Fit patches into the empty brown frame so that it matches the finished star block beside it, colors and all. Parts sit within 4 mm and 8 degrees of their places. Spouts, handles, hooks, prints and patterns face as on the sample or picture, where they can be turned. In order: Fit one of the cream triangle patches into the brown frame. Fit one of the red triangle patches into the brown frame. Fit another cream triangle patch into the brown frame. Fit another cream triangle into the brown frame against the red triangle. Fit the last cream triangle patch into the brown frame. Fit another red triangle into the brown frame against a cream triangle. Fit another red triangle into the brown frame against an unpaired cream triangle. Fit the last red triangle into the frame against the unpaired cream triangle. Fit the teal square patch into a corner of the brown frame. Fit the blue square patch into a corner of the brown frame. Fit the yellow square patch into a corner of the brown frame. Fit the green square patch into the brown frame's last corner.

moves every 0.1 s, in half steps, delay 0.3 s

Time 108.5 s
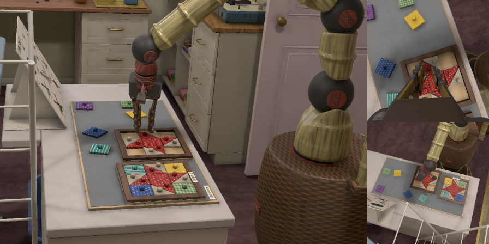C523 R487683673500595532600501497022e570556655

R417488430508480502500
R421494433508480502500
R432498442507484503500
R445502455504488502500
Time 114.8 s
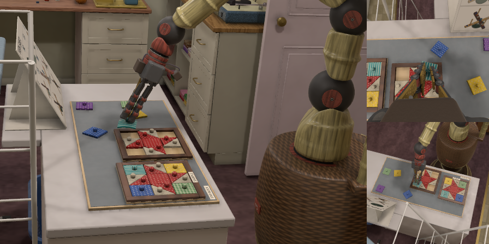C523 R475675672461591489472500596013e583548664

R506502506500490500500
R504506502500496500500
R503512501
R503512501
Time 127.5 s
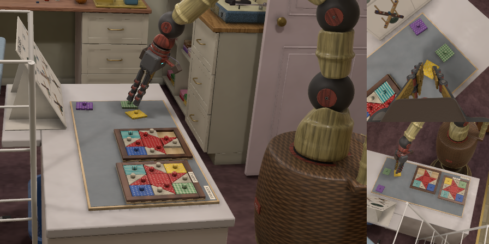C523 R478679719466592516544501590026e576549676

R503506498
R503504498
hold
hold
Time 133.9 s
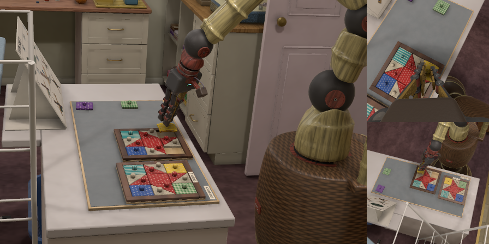C523 R504680680474593527572500569013e598544658

R502522499
R503518501
R503516501498500501510
R501508502499500503509
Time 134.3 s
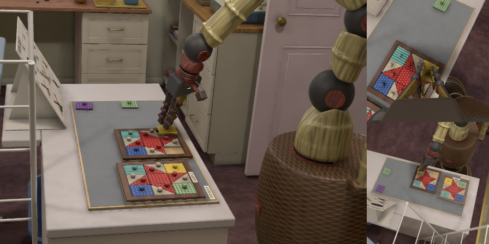C523 R504683680474593527573500569013e596545658

R501504502
hold
hold
hold
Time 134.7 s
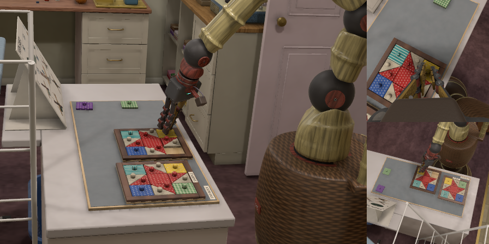C523 R504687680474593527573501569013e594547658

hold
hold
R501484502
R498470508500502500504
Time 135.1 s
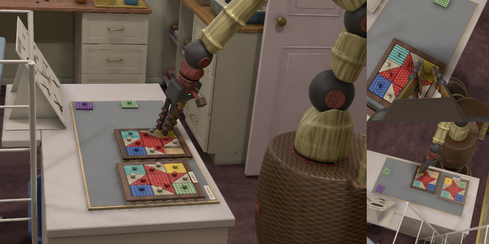C523 R504687680473592527573501569022e594547658

R487462528500510500500
R474466551499520498500
R460474573499530498500
R450482587500534500500
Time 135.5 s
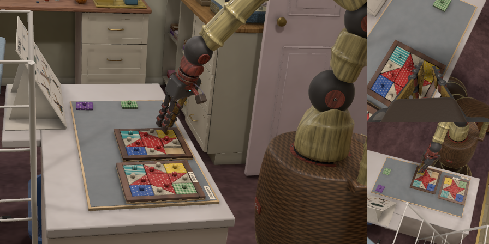C523 R504684681473592528573501568022e595546658

R449486592501536502500
R450488594501536502500
R450490594503538501500
R450494594503538501500
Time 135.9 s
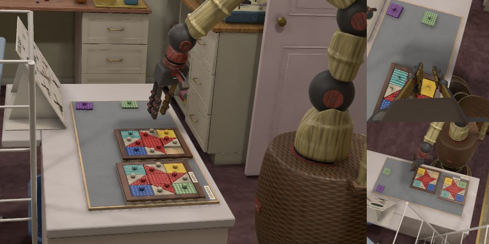C523 R495679696480593531586501552026e589547661

R448494595503538501500
R450496594501536502500
R452500590501536502500
R455500583503534501500
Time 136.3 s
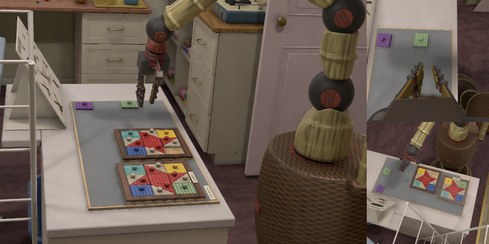C523 R485678715489593536596500528026e575551668

R461502572503528501500
R469502557503522501500
R481504537501516502500
R489502519501510502500
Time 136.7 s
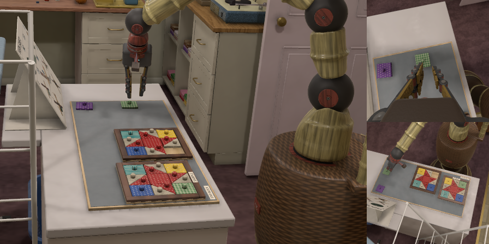C523 R475678733499593537600500504026e562559677

R497506507
R501510502
R503510498
R502508499
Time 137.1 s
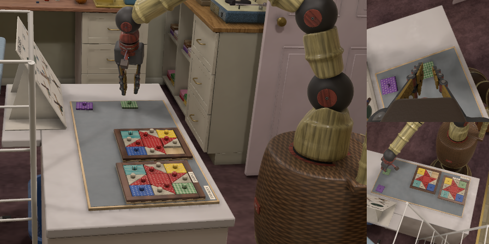C523 R471680740502593537600500493026e555564682

R502504499
hold
R503498498
hold
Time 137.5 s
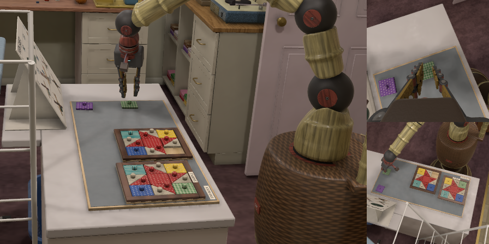C523 R470682741502593537600500493026e554566682

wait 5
R502494496
hold
hold
hold
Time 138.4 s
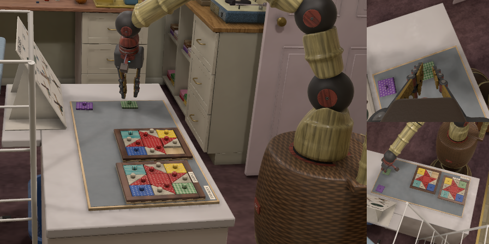C523 R471683741502593537600500494026e554566682

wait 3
R502504499
R503514501
R503520501501502502500
R503520501501502502484
R502514499
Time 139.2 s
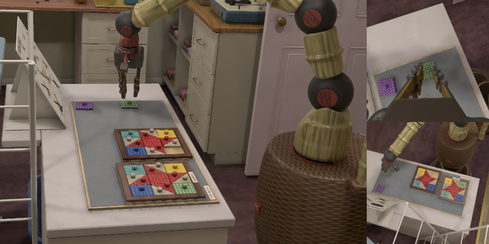C523 R470683740502593537600501494026e554566682

R502508499
hold
R503498498
hold
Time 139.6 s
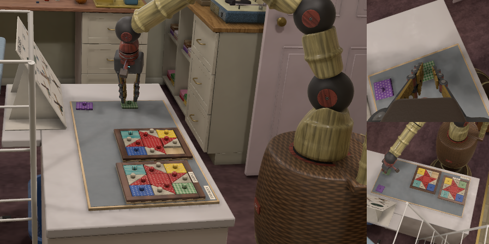C523 R471688741502593537600501493026e553568683

hold
hold
hold
hold
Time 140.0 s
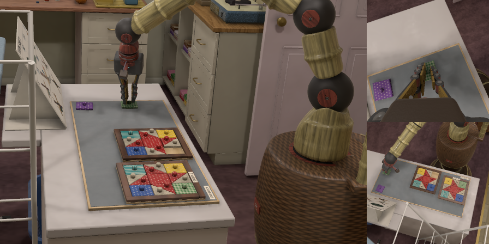C523 R471688741502593537600501493013e552568683

R503480498
R504464495500496500500
R507456486500486500500
R514464474500476500500
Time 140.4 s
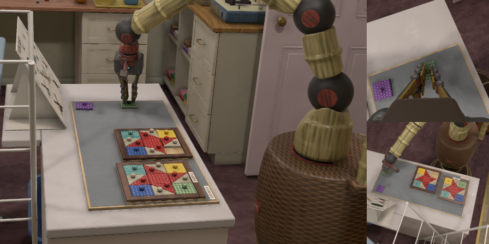C523 R471688741502593537600501493013e552568683

R518472466500468500500
R519478463500462500500
R520482462500460500500
R520486462500460500500
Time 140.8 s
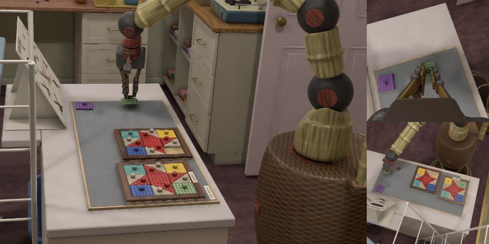C523 R472682738499593537600501501013e557564681

R519486461500460500500
R519488461499460498500
R521490459499460498500
R521492459499460498500
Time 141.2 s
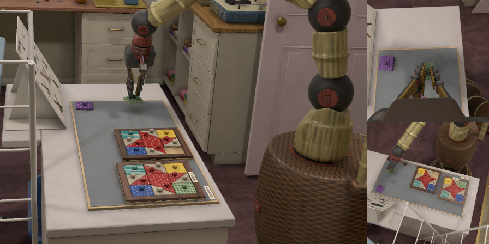C523 R475679731488592536596501528013e566557676

R519492461498460501500
R520490462498462501500
R520490462500462500500
R520492462500460500500
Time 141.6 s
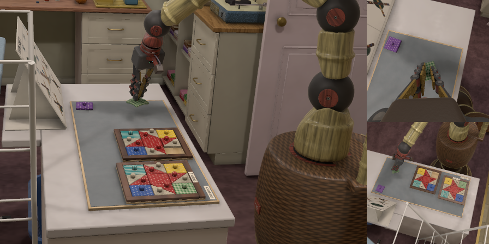C523 R479677723480593532584500554013e573552673

R519494461499460498500
R520494462499460498500
R519494461500460500500
R520494462498460501500
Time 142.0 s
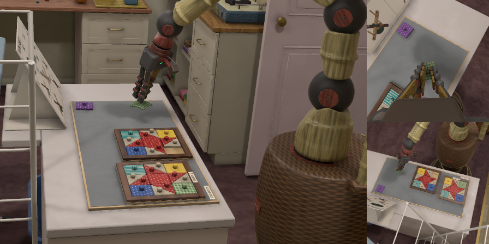C523 R482676715471592525566500575013e580548671

R520494462498460501500
R520494462499460498500
R519494461499458498500
R518496462500458500500
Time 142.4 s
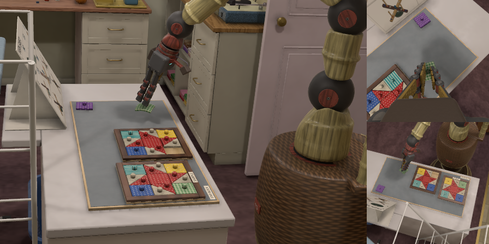C523 R486676708466592516543500590013e586545669

R520496462500460500500
R520496462500460500500
R519494461498460501500
R519496463498458501500
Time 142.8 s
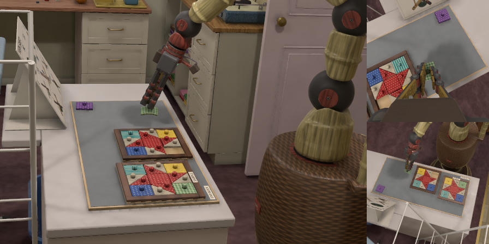C523 R490675700463593506516500599013e590544668

R519496463500458500500
R519496463499460498500
R519496461500460500500
R519496461500460500500
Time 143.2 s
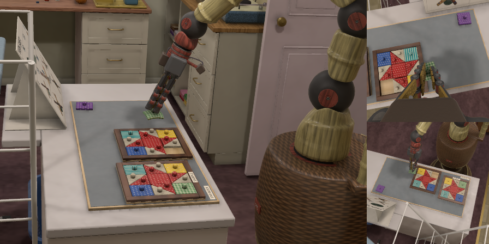C523 R493675692462593496488500599013e594544666

R520498462500460500500
R519496463500460500500
R519498463500460500500
R519498461497460499500
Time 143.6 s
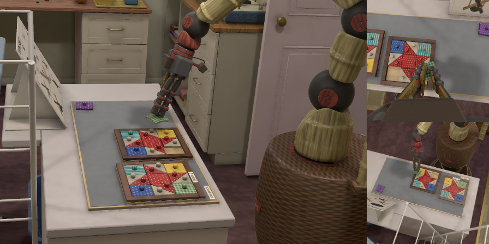C523 R497675685465593486460499592013e596545666

R519498463497460499500
R519498463500460500500
R520498462500460500500
R519498461500460500500
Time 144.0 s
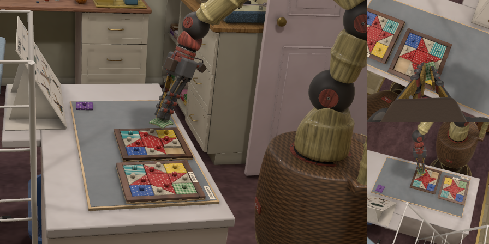C523 R500675677471593477437499577013e597545665

R519498463500460500500
R519500463500460500500
R520500462498460501500
R519500463498460501500
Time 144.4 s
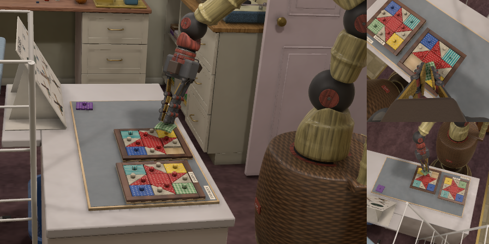C523 R504675669479593470417499556013e596546664

R519498463498460501500
R517500464500462500500
R515500468500468500500
R514500474499474498500
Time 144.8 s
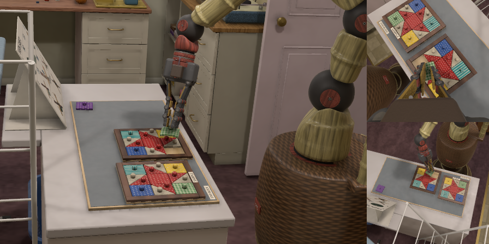C523 R507676662488593465405499531013e594547664

R510500483500482500500
R508502490498488501500
R504506495
R503510501
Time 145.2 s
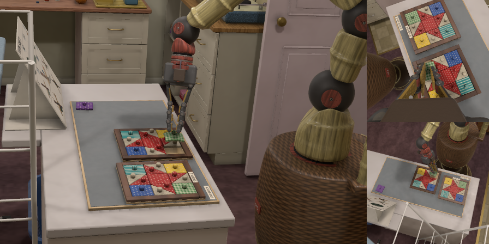C523 R510676655496593464400499508013e592547663

R501512502
R501508502
R503504501
R503500501
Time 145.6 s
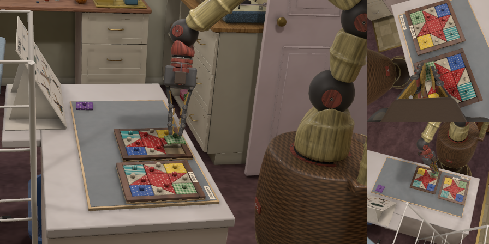C523 R511678654498593463400499503013e591548663

R503500501
hold
hold
hold
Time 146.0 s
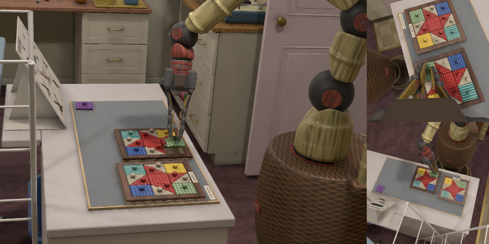C523 R511680654498593463400499503013e590548663

hold
hold
hold
R501498502
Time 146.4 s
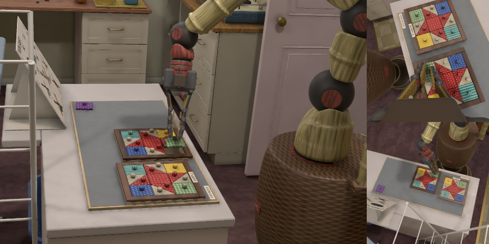C523 R511680654498593463400499503013e590548663

hold
hold
hold
hold
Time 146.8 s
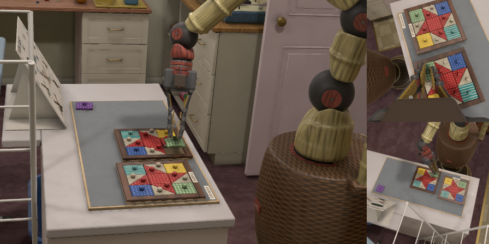C523 R511680654498593463400499503013e590548663

hold
hold
R503506501
R504516502
R504524502
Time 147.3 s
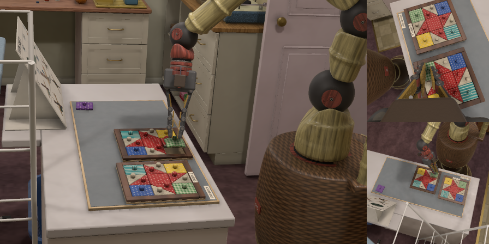C523 R511680654498593463400499503013e590548663

R501524502
R500520500
R503514501500500500509
R503508501
